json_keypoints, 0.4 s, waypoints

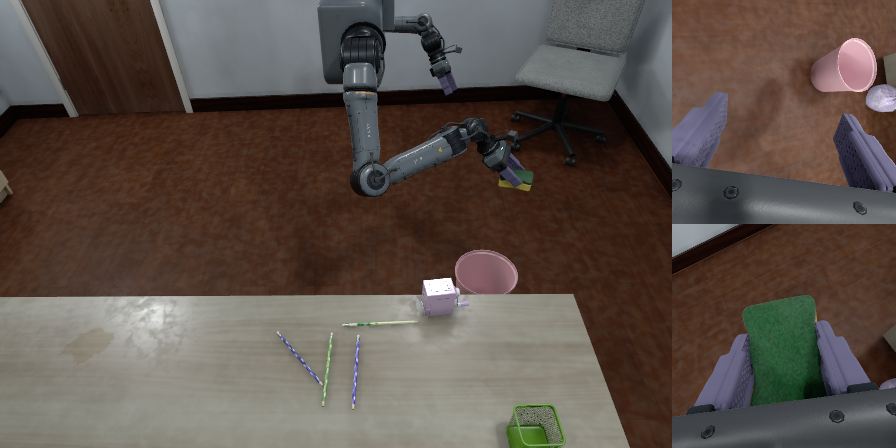R 522 -290 764, 71 -19 -67, -26 -97 0, 54. L 349 349 702, 44 -43 -79, -27 -90 34, 94. Base. Camera 178 -1547 1768, -14 70 -70, 99 12 -7
{"right": {"points": [436.5, -267.1, 844.2, 531.8, -254.7, 763.4, 512.6, -326.3, 763.7]}, "left": {"points": [296.5, 400.2, 796.6, 333.2, 297.6, 720.6, 364.4, 400.4, 682.4]}, "base": [0.0, 0.0, 0.000]}

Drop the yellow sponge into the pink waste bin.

{"right": {"points": [436.6, -267.3, 806.8, 531.8, -255.4, 726.1, 512.8, -325.9, 726.4]}, "left": {"points": [296.6, 400.1, 759.1, 333.3, 297.5, 683.2, 364.5, 400.3, 645.0]}, "base": [-0.3, -0.2, 0.000]}
